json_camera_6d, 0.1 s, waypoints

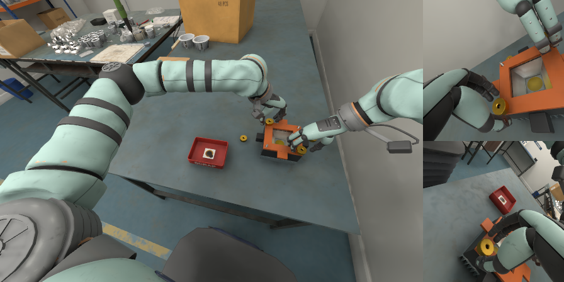R 263 22 403, 11 56 82, -98 -7 18, 36, tips 13 15 104, 18 64 105, 3 63 105. L 196 -69 473, 10 55 83, -96 27 -7, 36, tips 13 -15 104, 18 -64 105, 3 -64 105. Base. Camera 465, -11 -56 -82
{"right": {"position": [0.263, 0.022, 0.403], "rotation": [-0.160, 0.826, -0.540, -0.981, -0.072, 0.181], "gripper": 0.036, "thumb": [0.013, 0.015, 0.104], "index": [0.018, 0.064, 0.105], "middle": [0.003, 0.063, 0.105]}, "left": {"position": [0.196, -0.069, 0.473], "rotation": [0.257, 0.788, -0.559, -0.962, 0.266, -0.066], "gripper": 0.036, "thumb": [0.013, -0.015, 0.104], "index": [0.018, -0.064, 0.105], "middle": [0.003, -0.064, 0.105]}, "base": [0.000, 0.000, 0.000]}

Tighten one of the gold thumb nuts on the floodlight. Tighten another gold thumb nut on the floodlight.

{"right": {"position": [0.262, 0.023, 0.405], "rotation": [0.247, 0.787, -0.566, -0.963, 0.263, -0.055], "gripper": 0.020, "thumb": [0.013, 0.026, 0.104], "index": [0.018, 0.054, 0.105], "middle": [0.003, 0.054, 0.105]}, "left": {"position": [0.197, -0.068, 0.475], "rotation": [0.621, 0.610, -0.492, -0.776, 0.566, -0.279], "gripper": 0.020, "thumb": [0.013, -0.027, 0.104], "index": [0.017, -0.054, 0.105], "middle": [0.003, -0.054, 0.105]}, "base": [0.001, 0.001, 0.000]}
